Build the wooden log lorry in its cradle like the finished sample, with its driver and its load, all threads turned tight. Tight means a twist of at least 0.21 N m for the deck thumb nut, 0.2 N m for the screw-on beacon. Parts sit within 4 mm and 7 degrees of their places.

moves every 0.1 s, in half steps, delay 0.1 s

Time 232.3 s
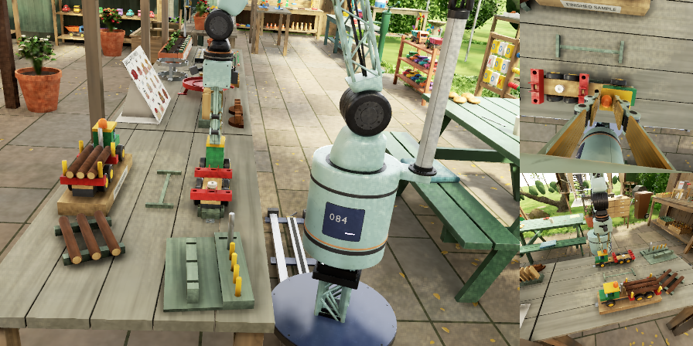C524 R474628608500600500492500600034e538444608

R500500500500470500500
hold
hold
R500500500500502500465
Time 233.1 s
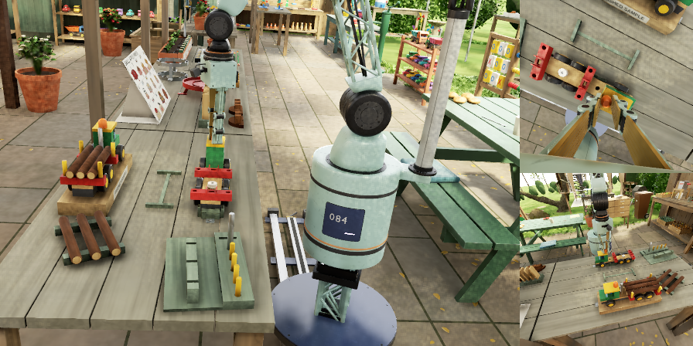C524 R474628608500600500465500594025e538444608

hold
R500500500500518500500
R500500500500552500500
R500500500500576500500
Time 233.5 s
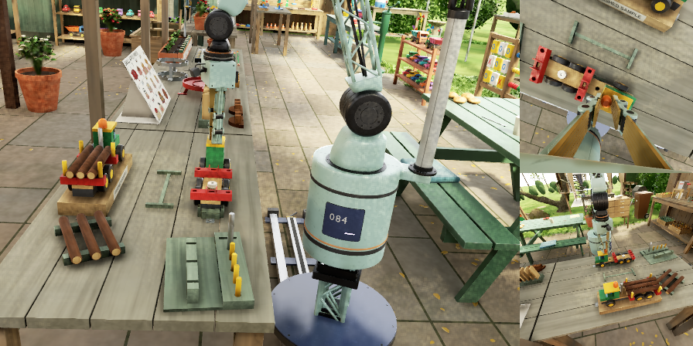C524 R474628608500600500474500597025e538444608

R500500500500582500500
R500500500500582500500
R500500500500582500500
R500498500500582500500
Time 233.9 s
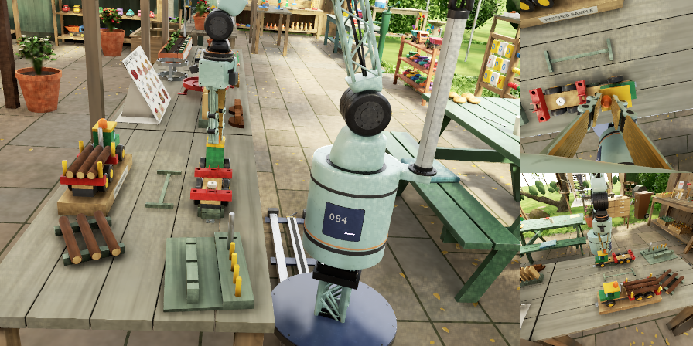C524 R474628608500600500534500594025e538444608

R500498500500584500500
R500500500500584502500
R500500500500582502500
R500500500500582500500
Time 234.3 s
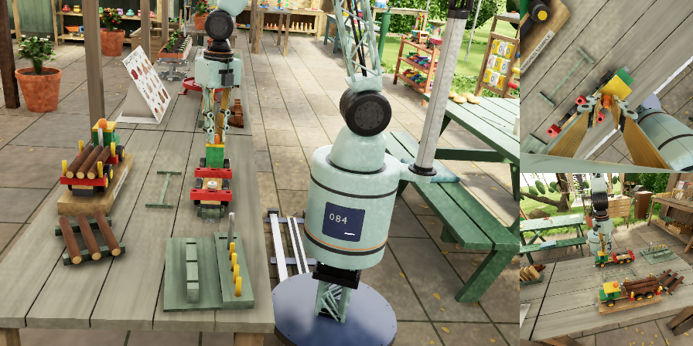C524 R474628608499600500582500557026e538444608

R500500500500582498500
R500500500500582500500
R500500500500564502500
R500500500500532502500
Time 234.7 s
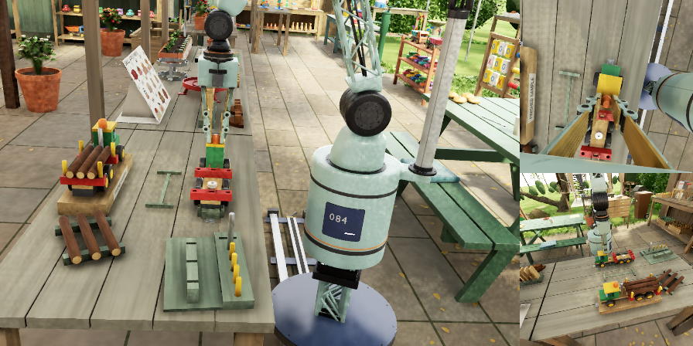C524 R474628608500600500600500501026e538444608

hold
hold
R498500500500536500500
R498500500500570500500
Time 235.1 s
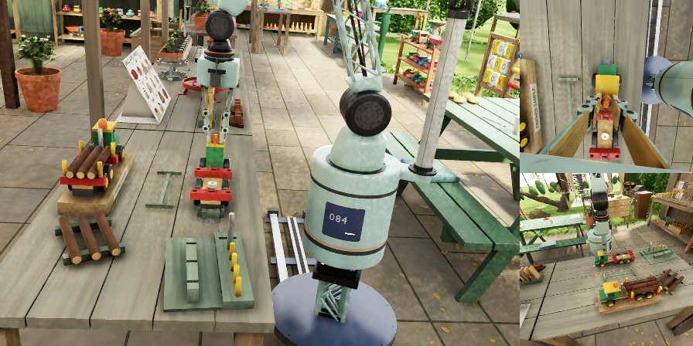C524 R474628608500600500599500490025e538444608

R498500500500582500500
R500498500500582500500
R500498500500584502500
R498500500500584502500
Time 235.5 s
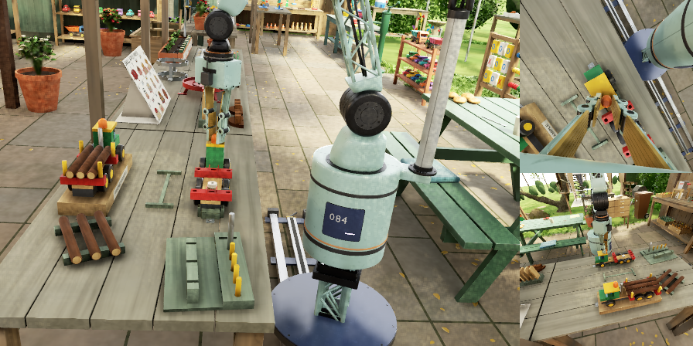C524 R474628608500600500571500429026e538444608

R498500500500584500500
R500500500500582500500
R500500500500560500500
R500500500500530500500
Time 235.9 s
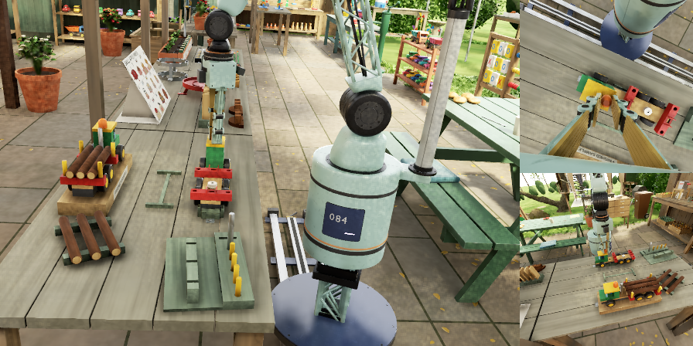C524 R474628608500600500526500404025e538444608

hold
hold
R500500500500502500510
R500500500500502500508
hold
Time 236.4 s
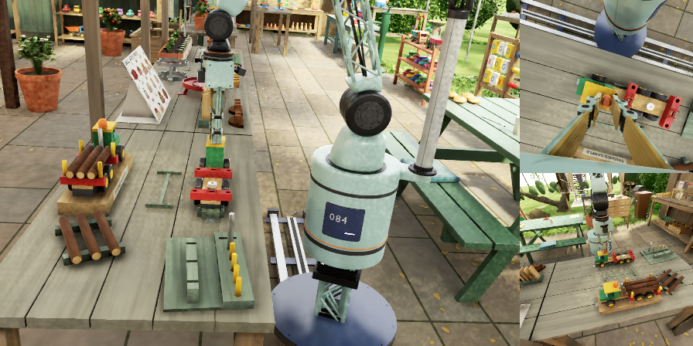C524 R474628608500600500520500402027e538444608

hold
R500496500
R500480500
R500460498500500500496
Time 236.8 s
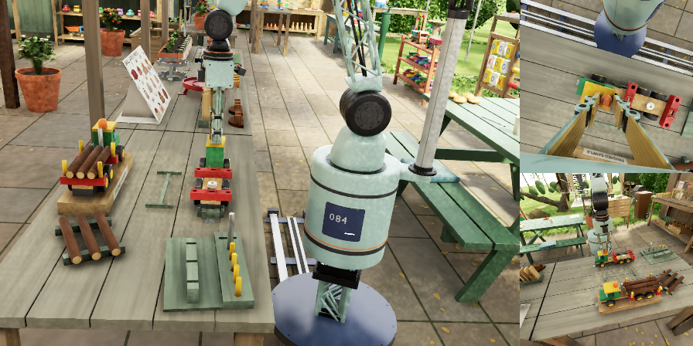C524 R474627608500600500519500402033e538444608

R504446490500498500500
R504444476500492500500
R509456449500482500500
R510474427500472500500
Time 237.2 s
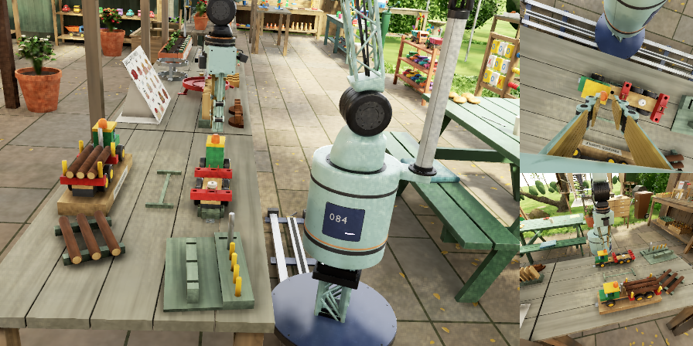C524 R475616604499600500523500403029e549441607

R513492421498464498500
R513502423498462498500
R513506425496462499500
R513508425496462499500
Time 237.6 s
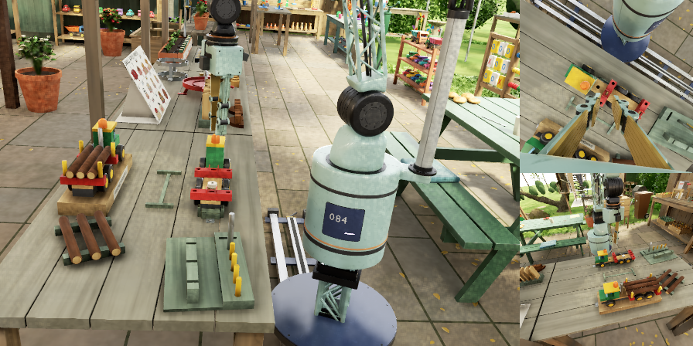C524 R478614588499600502547502412029e554440601

R513508425496460499500
R513510423494460497500
R515508425494462497500
R511510425494462499500
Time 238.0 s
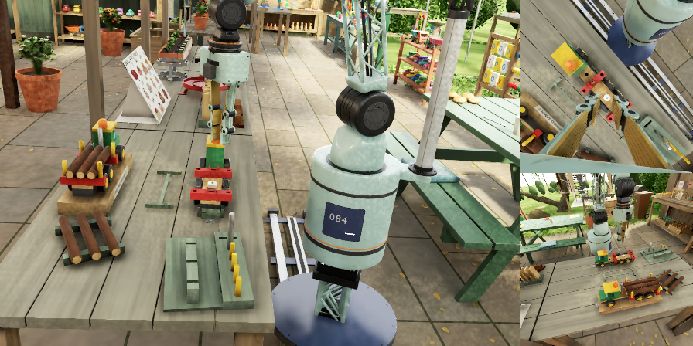C524 R481615572499600502571502429029e553440595

R513510425496460499500
R514510427496460497500
R515510425496462497500
R513510425494462499500
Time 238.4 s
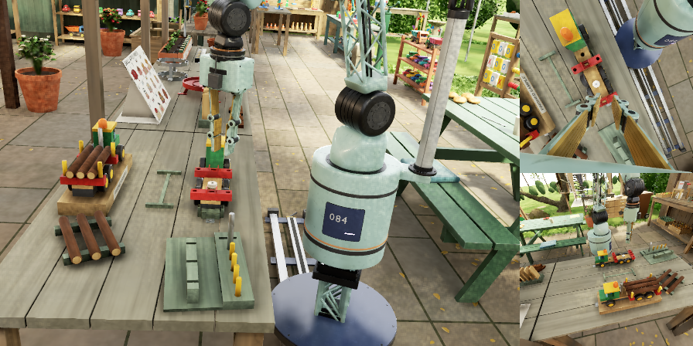C524 R483617556499600502588502453029e551441589

R513510425494462499500
R513510425496462497500
R515510423496462497500
R515510425496460497500
